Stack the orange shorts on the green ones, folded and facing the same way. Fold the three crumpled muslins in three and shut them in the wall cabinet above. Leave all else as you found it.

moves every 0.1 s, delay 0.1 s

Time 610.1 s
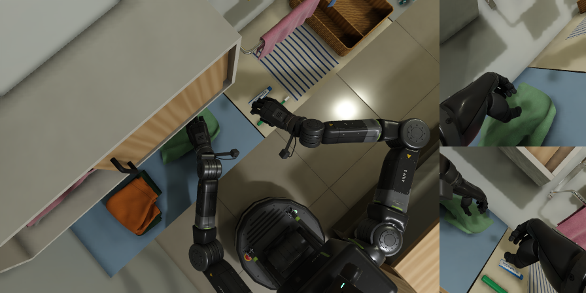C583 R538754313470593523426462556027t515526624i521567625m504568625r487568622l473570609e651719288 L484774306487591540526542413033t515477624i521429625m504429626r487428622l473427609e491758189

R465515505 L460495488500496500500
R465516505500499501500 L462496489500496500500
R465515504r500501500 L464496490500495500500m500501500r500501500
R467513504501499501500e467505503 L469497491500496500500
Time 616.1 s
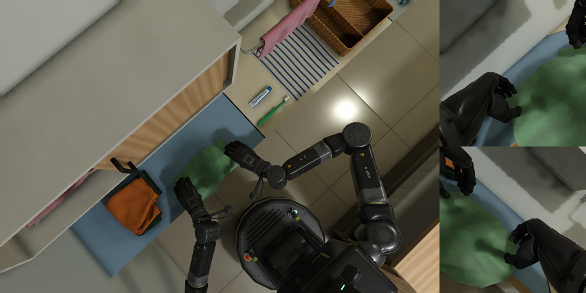C583 R516785279465591525426458553030t515524625i521569625m504569625r487570622l472571609e622744289 L474785250478590537546543422030t515476624i521430625m504431625r487429621l473428609e481776138

hold
hold
hold
Rt500494500 Lt499511502
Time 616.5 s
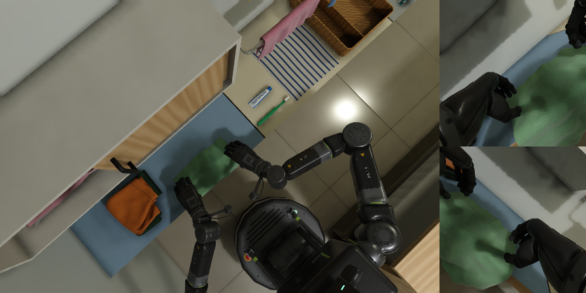C583 R516784279465591525426458553030t515524625i521569625m504569625r487570622l472571609e622744289 L474785250478590537546543422030t515476624i521430625m504431625r487429621l473428609e481776139

hold
hold
Lt499511501
hold
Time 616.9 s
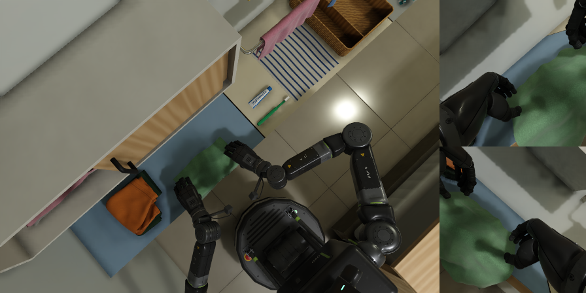C583 R516785279466591525426458553030t515524624i521569625m504569625r487570622l472571609e622744289 L474784250478590537546543422030t515476625i521430625m504431625r487429621l473428609e481776139

hold
hold
hold
hold
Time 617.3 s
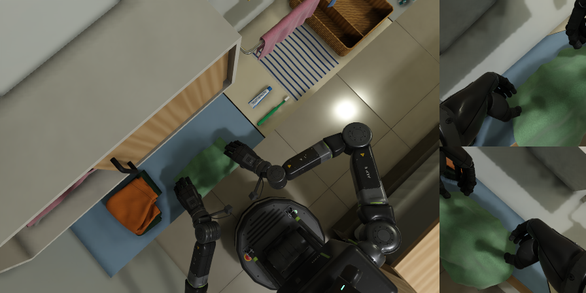C583 R516785279465591525426458553030t515524624i521569625m504569625r487570622l472571609e622744289 L474784250478590537546543422030t515476625i521430625m504431625r487429621l473428609e481776139

Rt500495501 Lt499511500
hold
hold
hold
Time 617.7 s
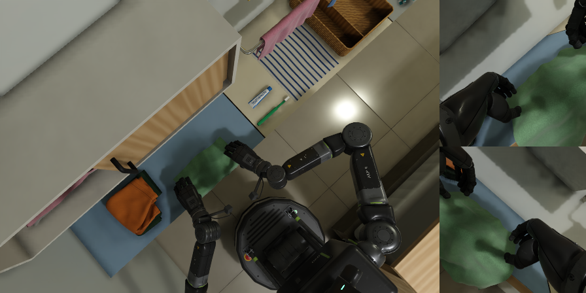C583 R516785279466591525426458553030t515524624i521569625m504569625r487570622l472571609e622744289 L474785250478590537546543422030t515476624i521430625m504431625r487429621l473428609e481776139

hold
hold
hold
hold
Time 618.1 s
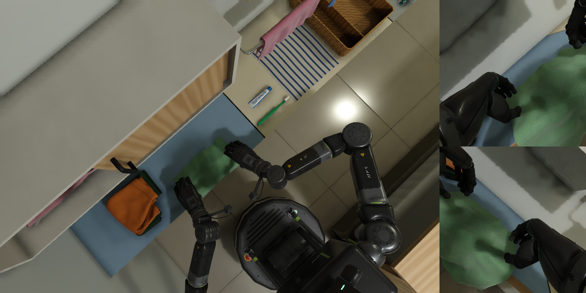C583 R516785279466591525426458553030t515524624i521569625m504569625r487570622l472571609e622744289 L474785250478590537546543422031t515476624i521430625m504431625r487429621l473428609e481776139

hold
Lt499510502
hold
hold
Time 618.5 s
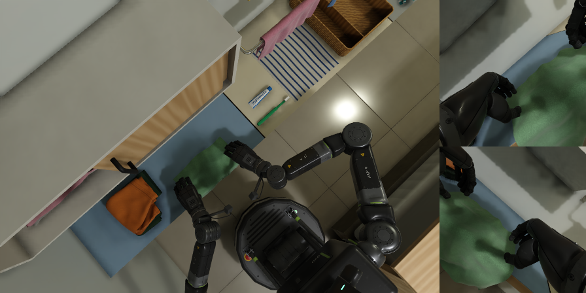C583 R516785279466591525426458553030t515524624i521569625m504569625r487570622l472571609e622744289 L474784250478590537546543422030t515476624i521430625m504431625r487429621l473428609e481776139

Lt499510501
hold
hold
R498502502 L498504501
R495502506 L494504505
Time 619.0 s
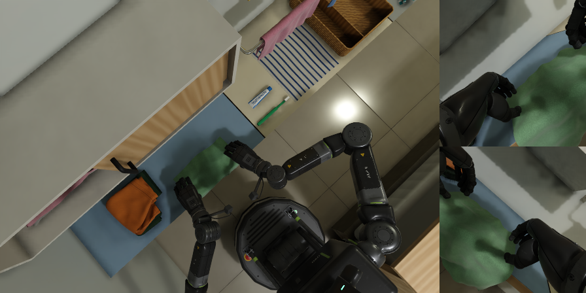C583 R516785279466591525426458553030t515524624i521569625m504569625r487570622l472571609e622744289 L474784250478590537546543422030t515476624i521430625m504431625r487429621l473428609e481776139

R492502509 L491504508
R491503511t500497500 L489506510t499506501
R490503511 L489506511t499503500
R491503511 L489507511t499502500
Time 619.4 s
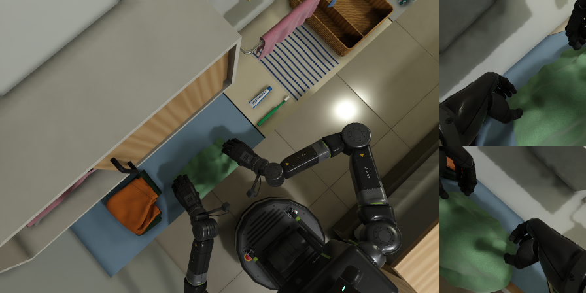C583 R513784282466591524426458553031t515523625i521569625m504569625r487570622l472571609e621744289 L472784253478590537546543422036t515481625i521430625m504431625r487429621l473428609e480775141

R491502511t500498500 L489507510t498501500
R491502511 L490506510t498500500
R491502510 L490506510
R491502510t499498501 L489505510t499500501
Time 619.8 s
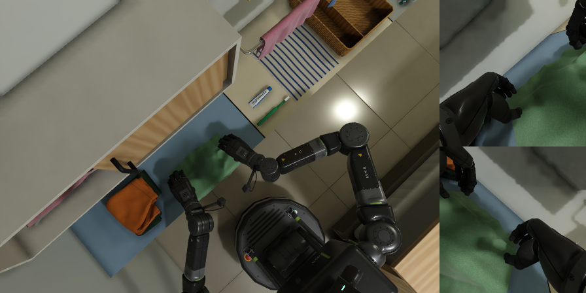C583 R509785286466591524426458553031t516523624i521569625m504569625r487570622l472571609e618744289 L468784257479591537546542422033t515479624i521430625m504431625r487429621l473428609e480774145

R491502511e494497501 L489505510
R491502511t499498501 L490504510t500501501
R491502510 L490504510
R492502510 L490504510t500502500
